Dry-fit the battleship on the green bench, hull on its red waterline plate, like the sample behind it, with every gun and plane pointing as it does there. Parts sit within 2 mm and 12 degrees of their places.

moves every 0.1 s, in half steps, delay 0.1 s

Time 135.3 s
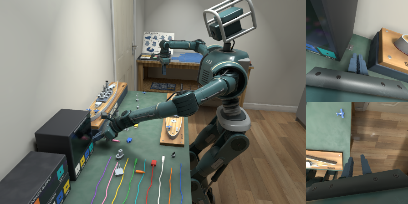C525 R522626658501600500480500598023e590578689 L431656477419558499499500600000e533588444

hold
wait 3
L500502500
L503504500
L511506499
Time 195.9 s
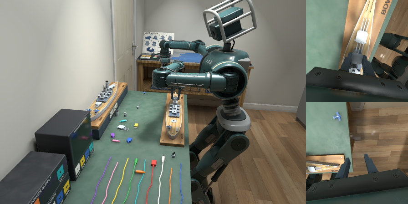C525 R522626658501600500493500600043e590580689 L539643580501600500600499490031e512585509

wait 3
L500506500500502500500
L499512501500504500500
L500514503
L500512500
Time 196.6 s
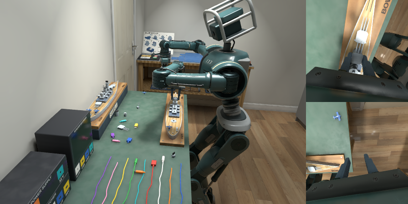C525 R522626658501600500493500600043e590580689 L539645580501600500599499489031e512585509

L500510500
L500508500
L500508500
hold
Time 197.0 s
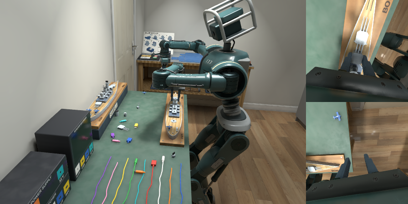C525 R522626658501600500493500600043e590580689 L539647580501600500599499488031e512586510

L500502500
hold
hold
L500502500500500500510
L500502500500500500508
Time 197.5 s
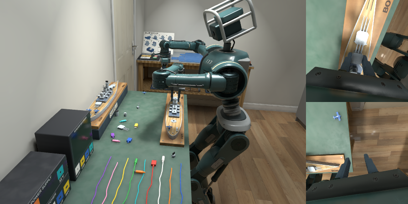C525 R522626658501600500493500600043e590580689 L539647580501600500599499488031e512587510

hold
hold
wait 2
L500478500
L494456498500504500500
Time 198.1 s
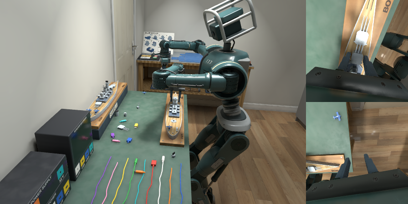C525 R522626658501600500493500600043e590580689 L539647580501600500599499488039e512587510

L470446489499516501500
L441454477500530500489
L414474467500544500500
L401496461500552500500
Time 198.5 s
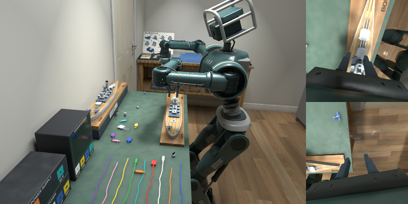C525 R522626658501600500493500600043e590580689 L533638578500600500597500478039e511582506

L396512461499554501500
L394518460499556501500
L394518460500556500500
L395518458501556501500
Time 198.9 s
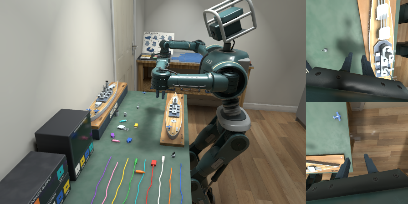C525 R522626658501600500493500600043e590580689 L512639570500600500582500443028e511582495

L395518458501556501500
L396518461499556501500
L396520461499556501500
L396522461500556503500
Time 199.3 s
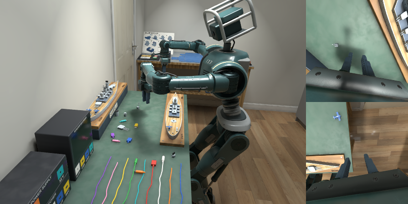C525 R522626658501600500493500600043e590580689 L490643561501600500554500416028e511585489

L397526459500556503500
L404530463499552501500
L425538473500540500500
L451540483500528500500
